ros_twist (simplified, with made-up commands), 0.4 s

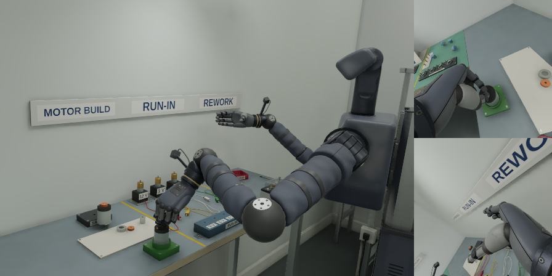R 595 -188 1144, 9 100 -1, 99 -9 9, 96, tips 15 -12 123, 21 106 124, 4 106 125, -13 107 122, -28 104 102. L 503 431 912, 25 -4 -97, -16 -99 0, 0, tips 16 -39 123, 16 -54 124, 7 -44 68, -10 -40 60, -21 -39 54. Base. Camera -36 1206 1374, 46 -86 -21, -88 -48 6

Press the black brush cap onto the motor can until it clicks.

right_twist: {linear: {x: 0.000, y: 0.000, z: 0.000}, angular: {x: 0.00, y: 0.00, z: 0.00}}
right_gripper: {position: 0.096}
right_thumb: {thumb_x: 0.000, thumb_y: 0.000, thumb_z: 0.000}
right_index: {index_x: 0.000, index_y: 0.000, index_z: 0.000}
right_middle: {middle_x: 0.000, middle_y: 0.000, middle_z: 0.000}
right_ring: {ring_x: 0.000, ring_y: 0.000, ring_z: 0.000}
right_little: {little_x: 0.000, little_y: 0.000, little_z: 0.000}
left_twist: {linear: {x: -0.002, y: 0.001, z: 0.045}, angular: {x: 0.00, y: 0.00, z: 0.00}}
left_gripper: {position: 0.000}
left_thumb: {thumb_x: 0.000, thumb_y: 0.015, thumb_z: 0.003}
left_index: {index_x: -0.002, index_y: -0.015, index_z: 0.005}
left_middle: {middle_x: 0.000, middle_y: 0.000, middle_z: 0.005}
left_ring: {ring_x: 0.000, ring_y: 0.000, ring_z: 0.005}
left_little: {little_x: 0.000, little_y: 0.000, little_z: 0.003}
cmd_vel: {linear: {x: 0.000, y: 0.000}, angular: {z: 0.000}}
